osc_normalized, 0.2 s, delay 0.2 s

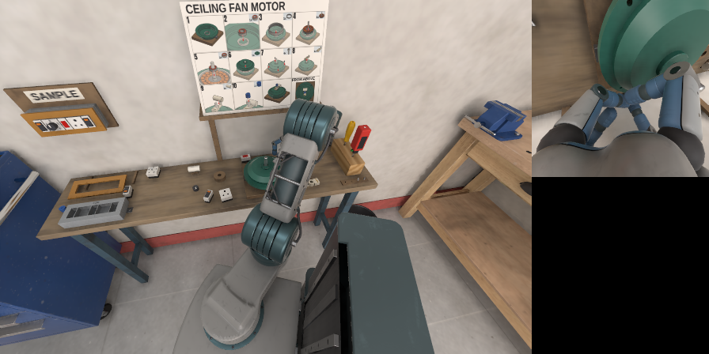R 38 -604 83, 45 -19 -88, 81 -34 48, 0, tips 0 11 143, 21 0 124, 0 29 159, -21 0 124. Base. Head -78 48. Camera -43 85 706, 14 -66 -74, -98 -21 0

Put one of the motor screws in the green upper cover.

[0.000, -0.001, -0.025, 0.000, 0.000, 0.000, 1.00, 0.000, 0.000, 0.000, 0.000, 0.000, 0.000, 0.000, 0.000, 0.000, 0.000, 0.000, 0.000, 0.000, 0.000, 0.000, 0.000, 0.000]
